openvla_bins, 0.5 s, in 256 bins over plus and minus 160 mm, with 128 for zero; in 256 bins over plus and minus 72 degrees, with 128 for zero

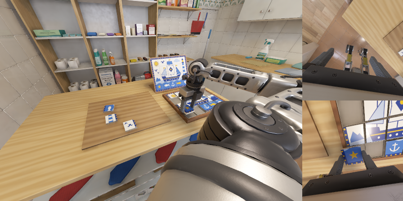R 187 38 520, 0 81 58, 90 -25 35, 54. L -354 111 89, 0 81 58, 62 -46 64, 110. Base. Head -52 36. Camera 389, 0 -81 -58

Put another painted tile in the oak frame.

140 131 130 128 132 131 104 128 128 128 128 128 128 255 128 128 128 128 128
